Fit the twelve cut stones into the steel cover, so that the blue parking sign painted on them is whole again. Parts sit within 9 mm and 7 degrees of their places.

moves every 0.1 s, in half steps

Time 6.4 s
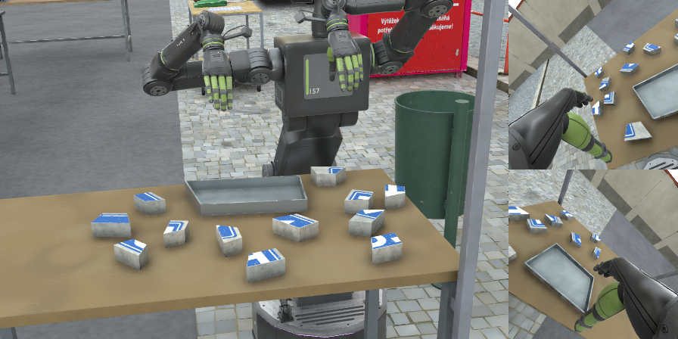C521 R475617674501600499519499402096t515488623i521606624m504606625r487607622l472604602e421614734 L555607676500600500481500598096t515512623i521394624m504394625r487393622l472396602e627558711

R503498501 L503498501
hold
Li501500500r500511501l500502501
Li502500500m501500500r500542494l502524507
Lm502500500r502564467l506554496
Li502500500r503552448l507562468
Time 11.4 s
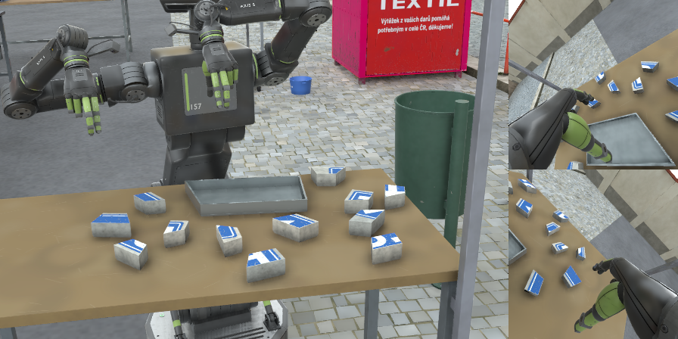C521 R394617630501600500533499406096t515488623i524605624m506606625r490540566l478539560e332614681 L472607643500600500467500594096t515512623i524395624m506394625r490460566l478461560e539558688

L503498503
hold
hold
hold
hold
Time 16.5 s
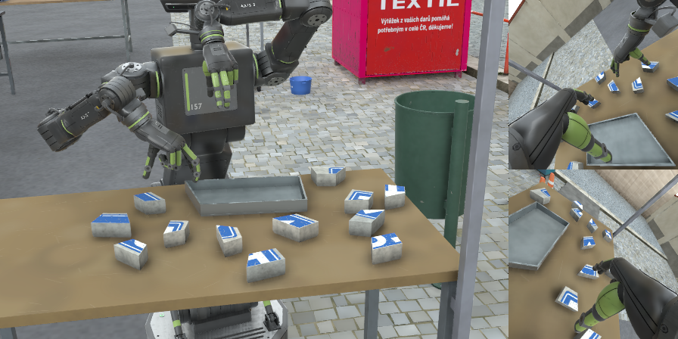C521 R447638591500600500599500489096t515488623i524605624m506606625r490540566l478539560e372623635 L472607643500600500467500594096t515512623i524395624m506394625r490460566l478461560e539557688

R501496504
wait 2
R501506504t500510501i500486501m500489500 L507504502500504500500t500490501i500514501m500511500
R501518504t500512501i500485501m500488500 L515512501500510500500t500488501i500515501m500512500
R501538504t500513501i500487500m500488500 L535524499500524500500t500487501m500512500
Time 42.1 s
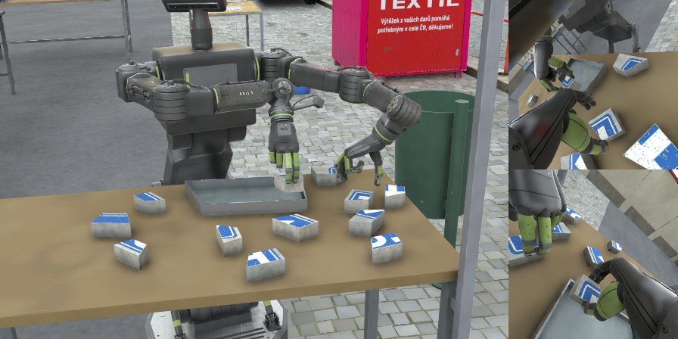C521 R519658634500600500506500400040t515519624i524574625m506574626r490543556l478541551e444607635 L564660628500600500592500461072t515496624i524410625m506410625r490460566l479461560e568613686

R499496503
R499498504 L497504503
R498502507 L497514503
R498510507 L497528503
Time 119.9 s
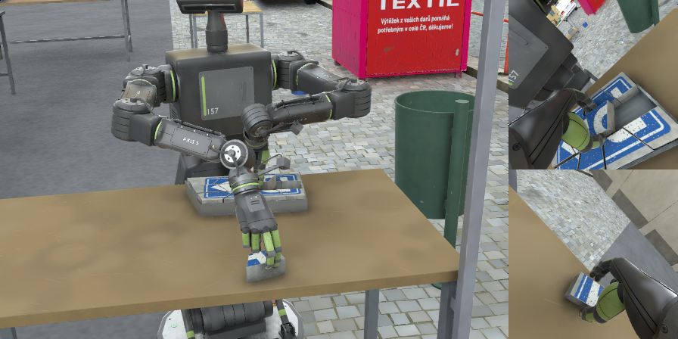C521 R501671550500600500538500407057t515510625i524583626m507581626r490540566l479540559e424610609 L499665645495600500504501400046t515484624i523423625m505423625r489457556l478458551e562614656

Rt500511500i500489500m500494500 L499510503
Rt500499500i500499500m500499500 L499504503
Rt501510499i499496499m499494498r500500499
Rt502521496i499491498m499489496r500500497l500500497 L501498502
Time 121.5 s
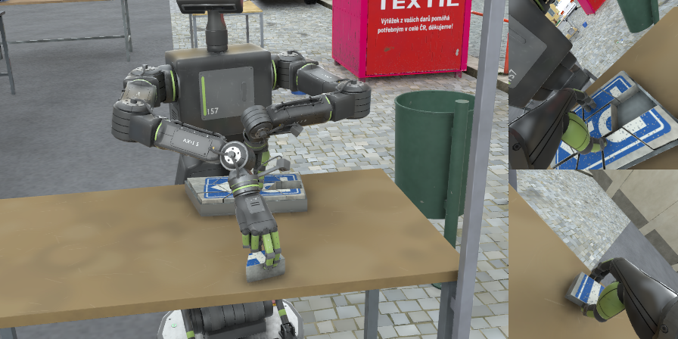C521 R501672550500600500538500407046t515515625i524576625m507576625r490541557l478542552e424610609 L499665645495600500504500400063t514492624i523415625m506415625r490459559l478460553e562615656

L539444477r500500504
Rr500501499l500500499 L568450463501500497500m501498500r500500503l500500503e524436515
R499496503 L592464452r500500502l500500502e525428519
R499490504 L607478454499500498500r500500502e530436526
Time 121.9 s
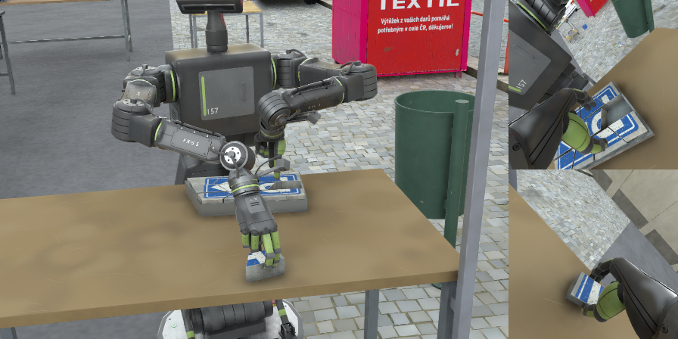C521 R501672550500600500538500407046t515515625i524576625m507576625r490542556l478542551e424610609 L512655637496600501504501400066t515494624i524413625m506413625r490459563l478460557e567602659

R501478508 L612488469499500498500r500500502e534452531
R505454521498502501500 L612494494499500496500r500500502l501500501e543464540
R510434543498504501500 L609498518e552482548
R515428577500506500500e491452503 L608504544499500496500r500501501l501500501e560488560
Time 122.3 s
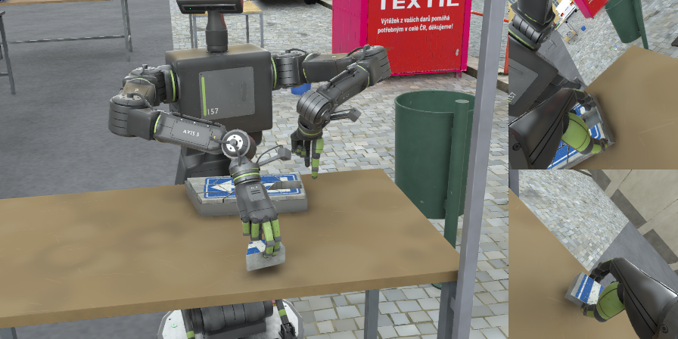C521 R502664555500600500536500407046t515515625i524576625m507576626r490542556l478542551e422606609 L536654634497600500504500400066t515494624i524413625m507412625r490459565l479461559e577594668

R520438605500510500500e493454504 L605508562501500496500e559480569
R521460620500512500500e503466503 L589508565e556490572
R523482625502512499500e516478503 L568508559e546502563
R522494630502512499500e528484503 L543506540
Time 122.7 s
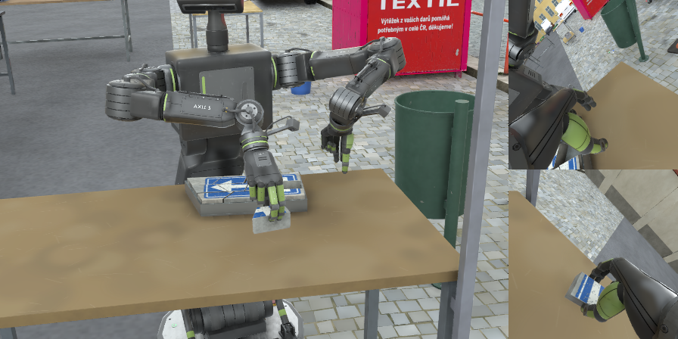C521 R506655579500600499529499404046t515515625i524576625m507576626r490542556l478542551e421598610 L556656647499600500504500400066t515494624i524413625m507412625r490460566l479461559e589592684

R522496630500512500500e539488504 L522500520
R522498630500512500500e553490506
R524498629500512500500e566490509 L499498503499500498500
R524498629503512501500e574492513 L496498501
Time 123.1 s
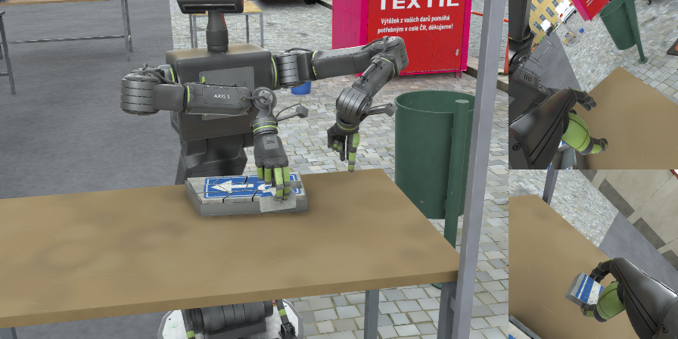C521 R511656606500600499520499402046t515515625i524576625m507576626r490542556l478542551e432595611 L559656650500600500504500400066t515494624i524413625m507412625r490460566l479461559e591592687

R522498630503512501500e582498519
R522500630500512500500e591500526
R523502625500510500500e594494534
R520504609500510500500e584494535
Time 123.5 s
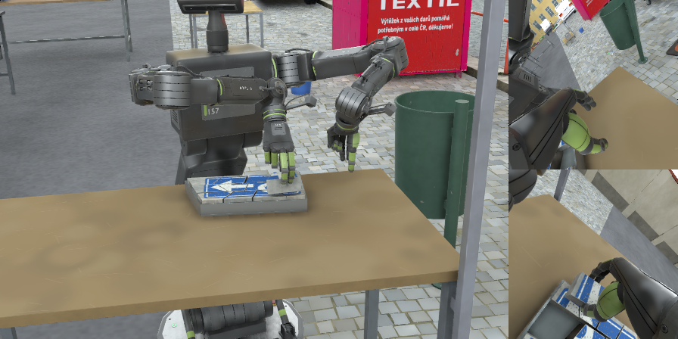C521 R516656634500600499512499401046t515515625i524576625m507576626r490542556l478542551e451594617 L559656650500600500504500400066t515494624i524413625m507412625r490460566l479461559e591592687

R514506586500508500500t503530492r500501500e568504532
R506504555502506499500e544508523
R501500527e521504512
R499498509e508500506
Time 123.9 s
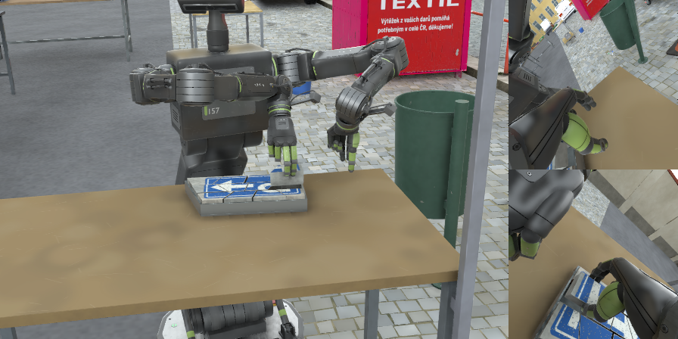C521 R519658647500600500507500400046t515515624i524576625m507576626r490543556l478542551e461595622 L559656650500600500504500400066t515494624i524413625m507412625r490460566l479461559e591592686

R499498503
hold
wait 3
R496496501
L496496501
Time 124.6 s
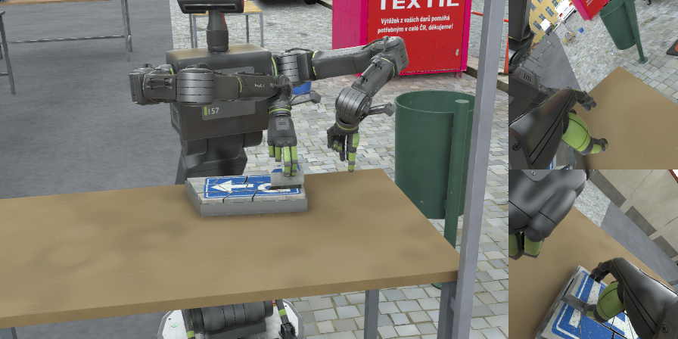C521 R519658647500600500507500400046t515515624i524576625m507576626r490543556l478542551e461595622 L559656650500600500504500400066t515494624i524413625m507412625r490460566l479461559e591592686

R496496499
L496498501
R496496501
hold
R497496503498500501500
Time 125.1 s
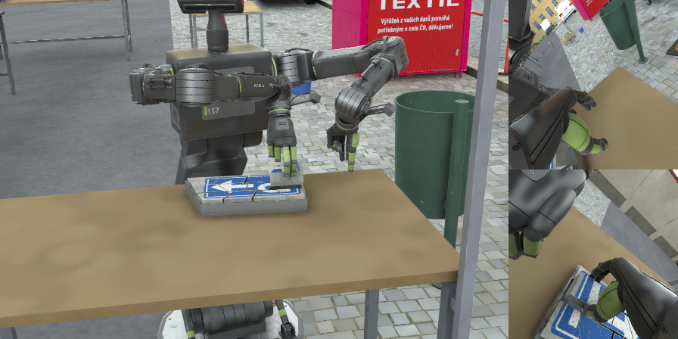C521 R518658647500600500507500400046t515515624i524576625m507576626r490543556l478542551e461595622 L559656650500600500504500400066t515494624i524413625m507412625r490460566l479461559e591592686

R495500504
R493504504499500503500
R491512505499502503500
R493518504
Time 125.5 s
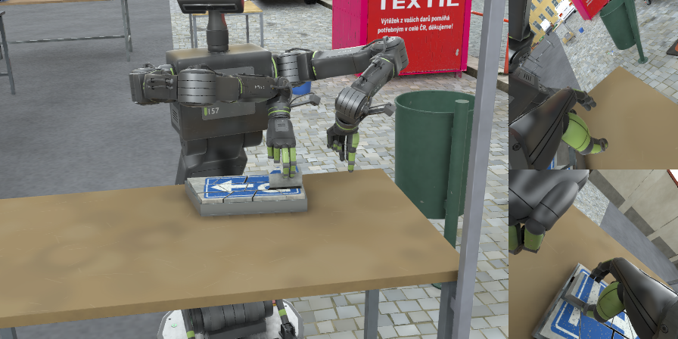C521 R518660648498600499507499400046t515515624i524576625m507576626r490543556l478542551e462596622 L559656650500600500504500400066t515494624i524413625m507412625r490460566l479461559e591592686

R497522503e506524500
R499520503e503532497
R497518503e501536496
R496514501e502528499
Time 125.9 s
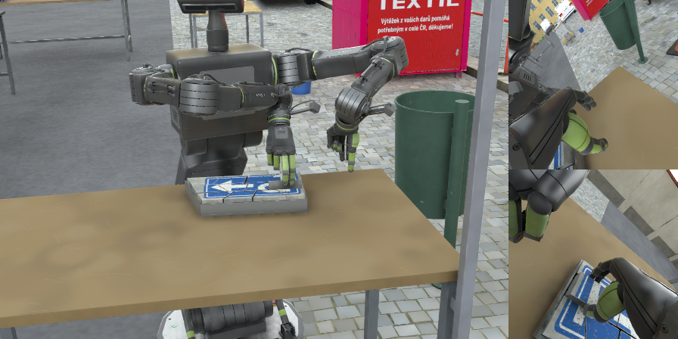C521 R517665648498600499506499400046t515515624i524576625m507576626r490543556l478542551e463602622 L559656650500600500504500400066t515494624i524413625m507412625r490460566l479461559e591592686

R496508501e499522498
R498502501e499518498
hold
hold
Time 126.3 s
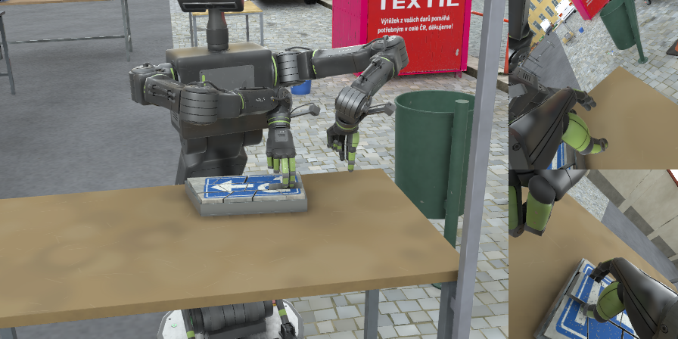C521 R518667648499600499506499400046t515515624i524576625m507576626r490543556l478542551e462606621 L559656650500600500504500400066t515494624i524413625m507412625r490460566l479461559e591591686

hold
hold
Rt501515498i499492499m499492498
Rt500499500i500499500m500499500
Rt500498500i500502500m500502500
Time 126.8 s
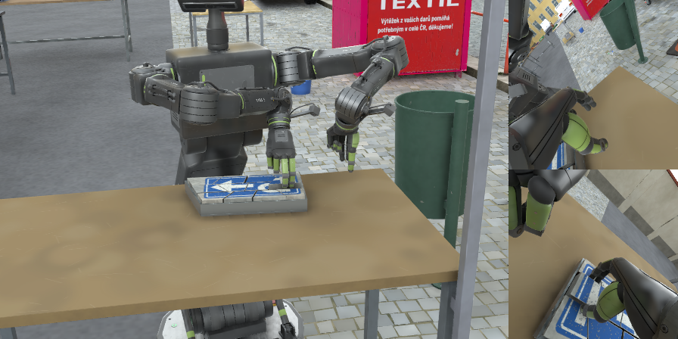C521 R517667648498600499506499400049t515513624i524577625m506577626r490543556l478542551e462606621 L559656650500600500504500400066t515494624i524413625m507412625r490460566l479461559e591592686

R496494501t500497500i500504500m500504500
R496486501t500493500i500509500m500509500r500499502l500499501
R494476500t500495500i500507500m500507500r500500504l501497503
R484456489t500486500i500516500m500516500r500499505l500499504
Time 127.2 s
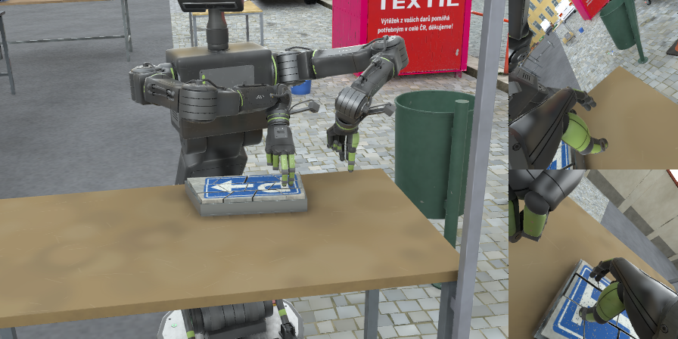C521 R517663648498600499506499400062t515507624i524585626m506585626r490543559l478540553e462604621 L559656650500600500504500400066t515494624i524413625m507412625r490460566l479461559e591592686

R471434476r500499503l501499503e463442485
R447422456r500497504l500501504e430396481
R428418442502500499500r500498504l501499504e400374485
R415424434r500499504l500499504e377406484 L496496501
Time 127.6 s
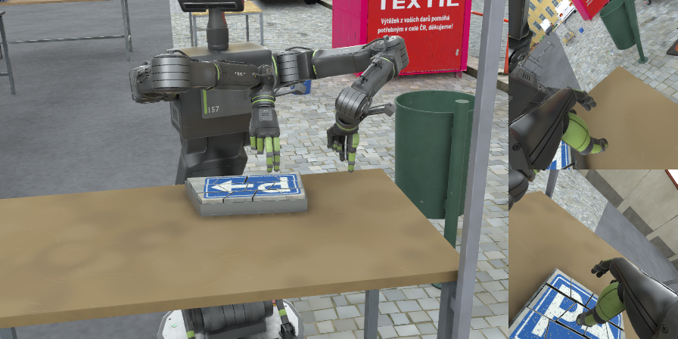C521 R505647637499600499506499400085t515497624i524597626m506596626r490540564l479539558e448585617 L559656650500600500504500400066t515494624i524413625m507412625r490460566l479461559e591592686

R414438432502500499500r500500502e372438488
R425464439502500499500r500500502l500500501e387460496
R439486451e411482498
R461498471e446500497
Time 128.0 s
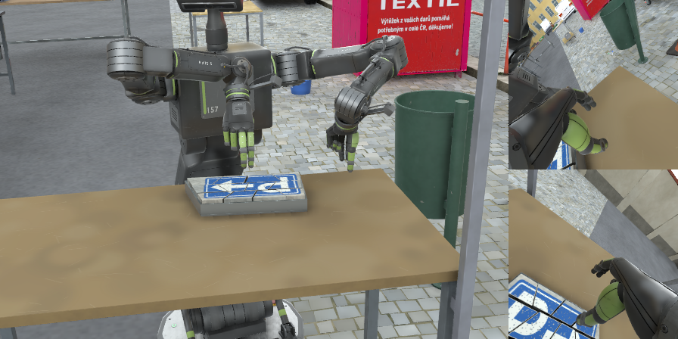C521 R490641624500600500507500400085t515497624i524597626m506596626r490540566l478539559e423576616 L558656650500600500504500400066t515494624i524413625m507412625r490460566l479461559e591592686

R480500485500500500500
R492500496
hold
hold
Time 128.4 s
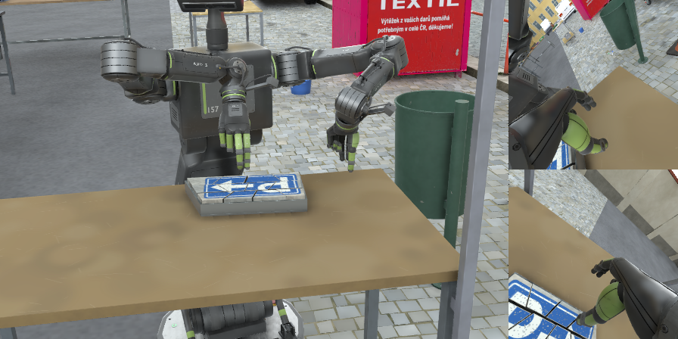C521 R489641623500600500507500400085t515497624i524597626m506596626r490540566l478539559e419577616 L559656650500600500504500400066t515494624i524413625m507412625r490460566l479461559e591592686

hold
hold
hold
hold
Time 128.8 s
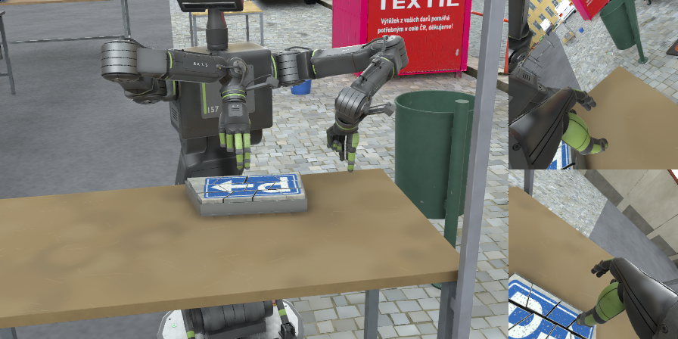C521 R489641623500600500507500400085t515497624i524597626m506596626r490540566l478539559e420577616 L559656650500600500504500400066t515494624i524413625m507412625r490460566l479461559e591592686

hold
hold
hold
hold
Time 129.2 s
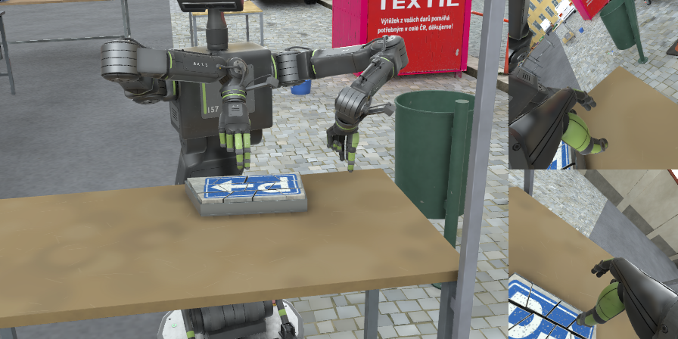C521 R489641623500600500507500400085t515497624i524597626m506596626r490540566l478539559e420577616 L559656650500600500504500400066t515494624i524413625m507412625r490460566l479461559e591592686

done
